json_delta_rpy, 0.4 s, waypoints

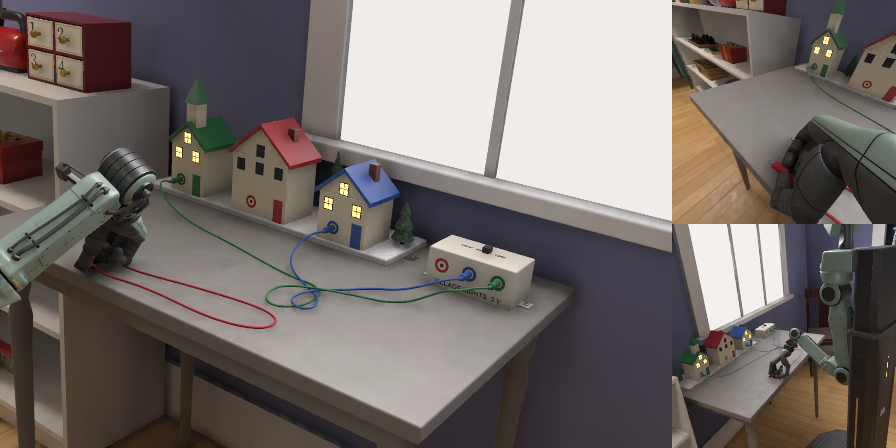R 321 168 779, -37 25 -89, 74 66 -13, 2, tips 22 40 128, 24 70 130, 8 52 90, -14 49 80. Base. Camera -141 -1081 1347, 59 73 -33, 79 -60 9

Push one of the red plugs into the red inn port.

{"arm": {"position": {"x": -1.0, "y": -0.4, "z": -2.3}, "rotation": {"roll": -0.1, "pitch": 0.6, "yaw": -0.1}, "grip": 0.00, "thumb": {"thumb_x": 0.4, "thumb_y": 4.8, "thumb_z": -1.4}, "index": {"index_x": 0.9, "index_y": -5.2, "index_z": -1.4}, "middle": {"middle_x": -0.3, "middle_y": 0.6, "middle_z": -0.5}, "ring": {"ring_x": 0.1, "ring_y": -0.1, "ring_z": -1.5}}}
